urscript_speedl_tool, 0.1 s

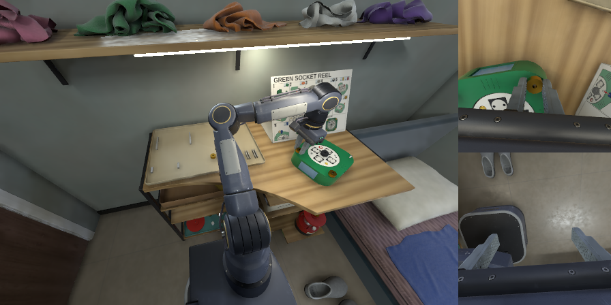R 420 467 -350, 0 100 0, 20 0 -98, 110. L 289 447 437, 0 100 0, -37 0 93, 23. Base. Head 78 47. Camera 1309, 0 73 68, 100 0 0

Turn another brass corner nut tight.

speedl(in_tool([0.000, 0.000, 0.000, 0.00, 0.00, 0.00]), a=5) # right
rq_move(0) # right
speedl(in_tool([0.000, 0.000, 0.000, 0.00, 0.00, 0.00]), a=5) # left
rq_move(168) # left
set_base([0.000, 0.000, 0.00])
set_head([0.00, 0.00])
